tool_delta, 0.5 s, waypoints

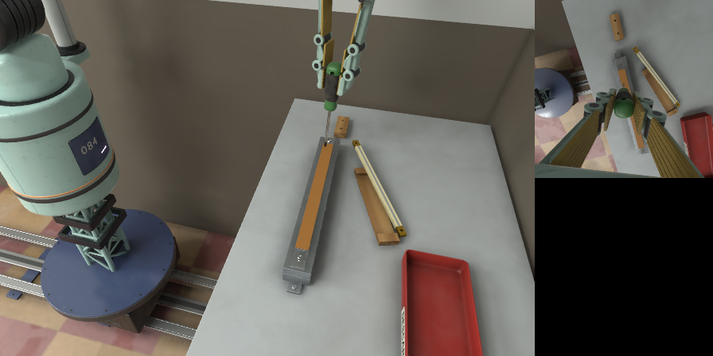R 131 352 664, 0 100 0, 79 0 -61, 32. Camera 600, 0 68 73, 100 1 0

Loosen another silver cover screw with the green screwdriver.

R544479501500501581468
